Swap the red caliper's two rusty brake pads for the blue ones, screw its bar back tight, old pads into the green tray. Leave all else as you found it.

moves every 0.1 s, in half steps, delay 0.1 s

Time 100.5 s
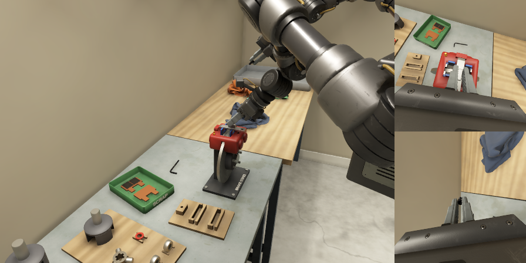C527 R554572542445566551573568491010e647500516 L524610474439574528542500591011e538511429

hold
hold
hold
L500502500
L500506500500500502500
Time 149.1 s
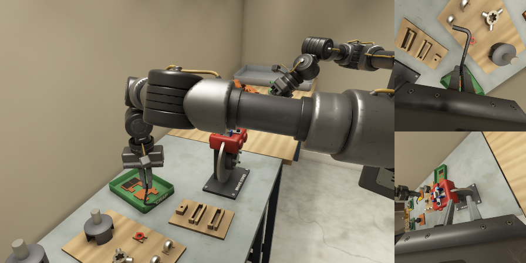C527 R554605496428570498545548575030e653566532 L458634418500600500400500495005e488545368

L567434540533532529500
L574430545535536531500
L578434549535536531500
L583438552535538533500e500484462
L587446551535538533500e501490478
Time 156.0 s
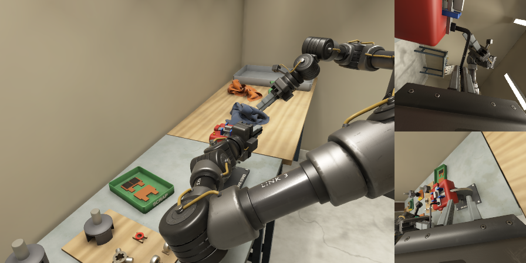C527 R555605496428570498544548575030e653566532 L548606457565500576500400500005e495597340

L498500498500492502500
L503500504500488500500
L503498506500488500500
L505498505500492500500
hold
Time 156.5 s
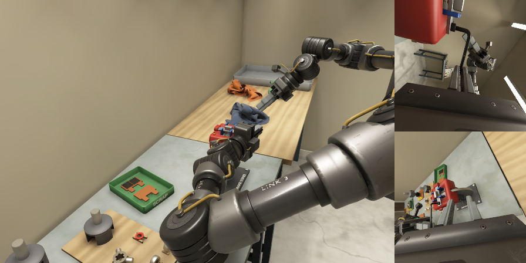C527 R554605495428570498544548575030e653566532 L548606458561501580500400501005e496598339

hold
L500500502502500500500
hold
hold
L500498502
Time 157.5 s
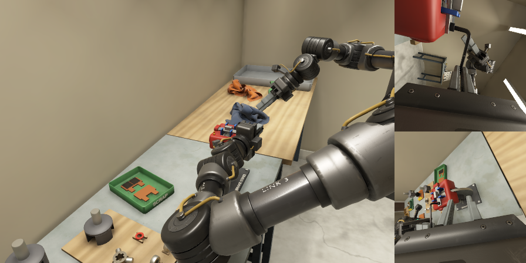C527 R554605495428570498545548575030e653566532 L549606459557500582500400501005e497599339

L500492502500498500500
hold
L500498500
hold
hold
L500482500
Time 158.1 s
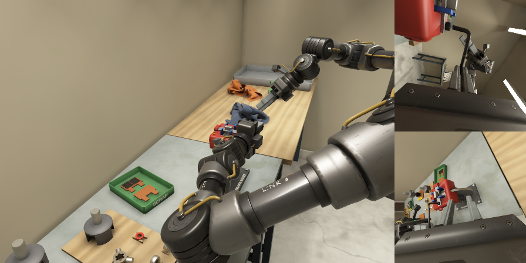C527 R554605495428570498545548575030e653566532 L549604459556500583500400500005e497599339

L500462500
L500450500
L502442498
L502432498e481460507
L500424500e481458509
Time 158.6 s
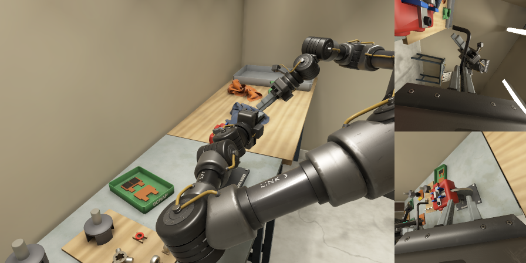C527 R554605496428570498545548575030e653566532 L549594459556500583500400500005e494595340

L500432500e485466508
L500448500
L500470500
hold
hold
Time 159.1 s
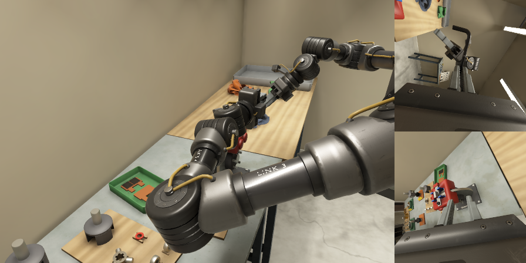C527 R554605496428570498545548575030e653566532 L549579459556500583500400500005e491586342

hold
B502500496
B507500485
B514500469
R501502506 L501502506 B521499453
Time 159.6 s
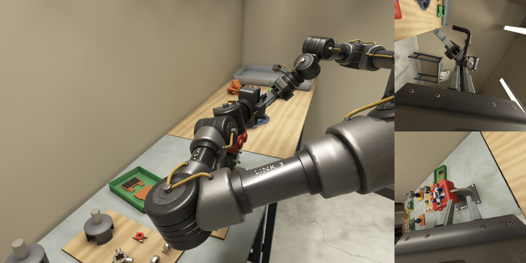C527 R556604497428570499546548575030e655566532 L550578461558500582500400500005e489586345

B527499442
R503502508 L503502508 B531498436
L503500504 B532498432
R502500500 B530498434
B528498439
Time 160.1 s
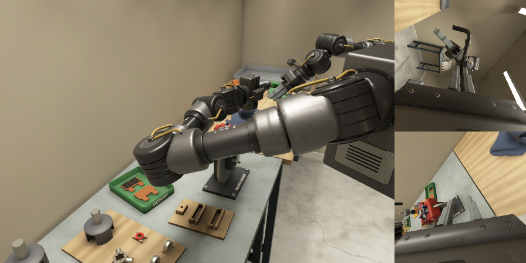C527 R574605525430570515561548563030e679566536 L560579491574500567500400500005e476586390

B524499449
R500500498 B518499463
L497498494 B511499477
R497496494
R497496492 L497498492
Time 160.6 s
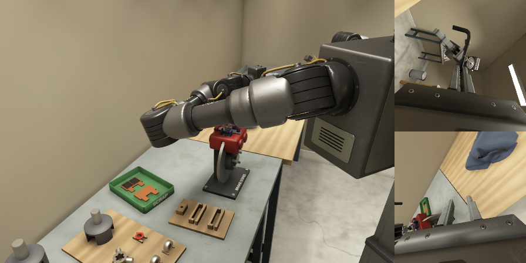C527 R593605543433570526571549551030e698566535 L573579512585500553500400500005e472586427

hold
hold
hold
hold
hold
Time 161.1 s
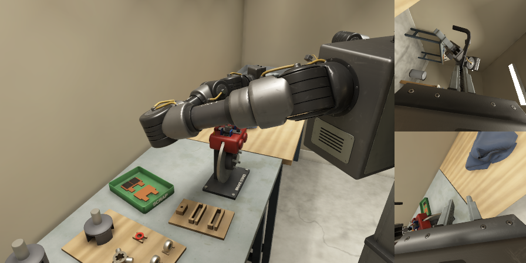C527 R592605542433570527571548551030e698566535 L573579511585500553500400500005e472586426

R500498498
L500498498
hold
L490506502496496499500
L460522504482482499500
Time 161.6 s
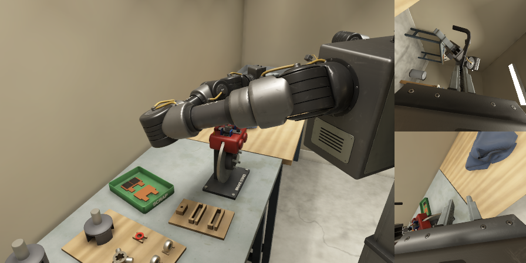C527 R592605542433570527571548551030e698566535 L573579511585500553500400500005e472586427

L428538507465470497500
L408548506457462497500
L398554508455458495500
L396554508453456495500
L394552508451456497500
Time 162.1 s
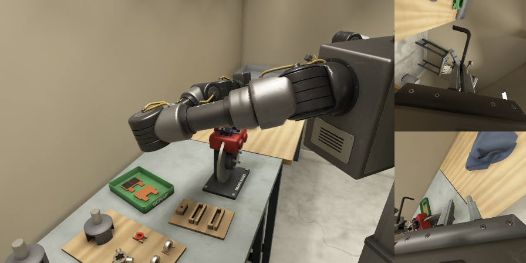C527 R592605542433570527571548551030e698566535 L553589512567517572493405530005e467582414

L396548506453458497500
L391546505453456497500e486452486
L391546503453456497500e490450500
L395546500453458495500
L396552498453458495500
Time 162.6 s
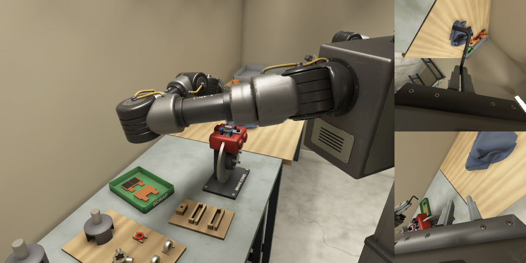C527 R592605542433570527571548551030e698566535 L524603513537550578470427561005e462570408

L400560497451458496500
L411570498453458497500
L418578496453458497500
L428586495453458497500
L436590494455460497500
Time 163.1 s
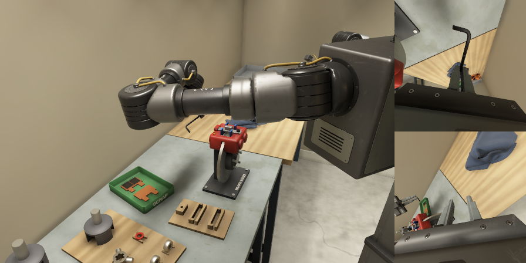C527 R592605542434570527571548551030e698566535 L498620512512580559440459568005e463566416

L442594493457462497500
L446594492457462497500
L450594492457462497500e538500585
L450594492457462497500e547500592
L452588493461466498500e559518590
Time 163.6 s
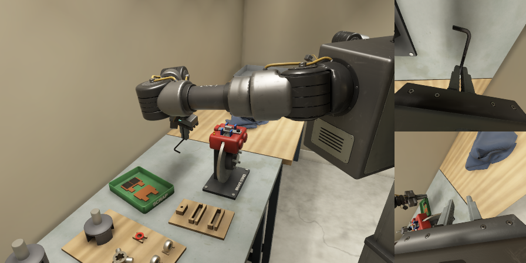C527 R592605542434570527571548551030e698566535 L481645510501597524416488552005e471568435

L465586493467472499500e566526587
L481576495482484499500e550522563
L494560499494496501500
L500544500
L502532500500500500500
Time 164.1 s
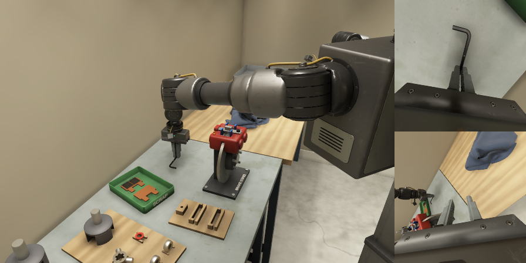C527 R592605542434570527571548551030e698566535 L473666508500600500406500535005e484574454

L502524500
L500516502500500500518
hold
L500502500
hold
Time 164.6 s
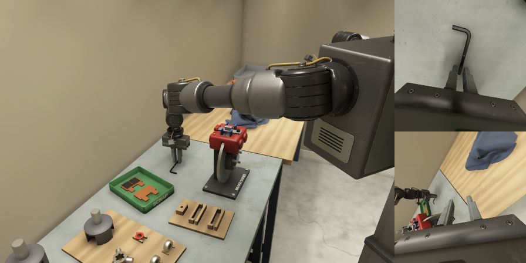C527 R592605542433570527571548551030e698566535 L473672509500600500406500535021e486577455

hold
hold
R500500500500500500540 L502472500
R500500500500500500540 L501444496500500500540
R500498498500500500540 L494434489503500504540
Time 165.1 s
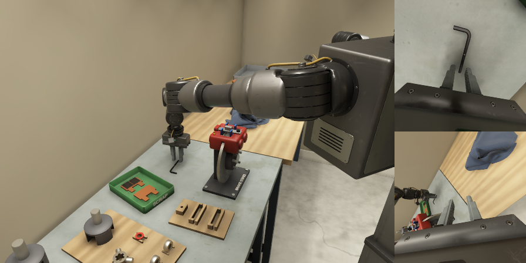C527 R592605542433570527571548551036e698566535 L473668509500600500406500535023e485576455

R502498498500500500536 L488434478505500509540
L475434457511500517540
L462436439516500526532e432452401
L458438428519500529500e439452396
R500500498 L460438425519500529500e449460395
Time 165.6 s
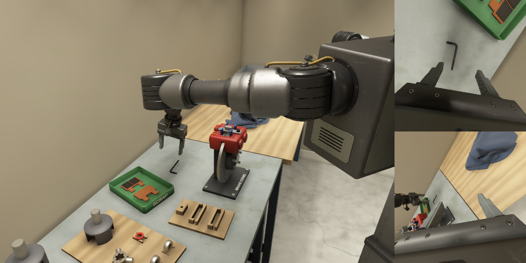C527 R592605542433570526571548551080e698566535 L466650498483598510408481534079e471565437

L460438427518502527500
L460436427516502528500
L461436429516500528500
L458434428519500529500
L461436429519500529500
